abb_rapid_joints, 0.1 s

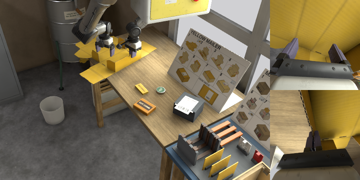R joints 56 2 -121 73 59 -53 -23, 367 31 65, 1 1 -100, 91 41 1, 2. L joints 28 20 -55 64 36 -70 -13, 481 178 53, 0 0 -100, -75 -66 0, 93. Torso joints 611. Base. Camera -1039 558 1059, 71 -27 -65, -35 -93 1
T_ROB_R: MoveAbsJ [55.6,2.3,-121.1,72.6,59.3,-53.1,-23.4], vmax, fine, tool0;
T_ROB_R: g_MoveTo 2.4;
T_ROB_L: MoveAbsJ [28.3,19.7,-55.4,64.2,36.2,-70.2,-13.1], vmax, fine, tool0;
T_ROB_L: g_MoveTo 93.1;
Set_torso [610.7];
Set_base [0.0,0.0,0.0];

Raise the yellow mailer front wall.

T_ROB_R: MoveAbsJ [55.0,2.0,-121.2,71.5,59.8,-52.8,-24.3], vmax, fine, tool0;
T_ROB_R: g_MoveTo 0.0;
T_ROB_L: MoveAbsJ [29.2,20.9,-56.9,63.2,38.2,-68.7,-21.6], vmax, fine, tool0;
Set_base [0.0,0.1,0.0];
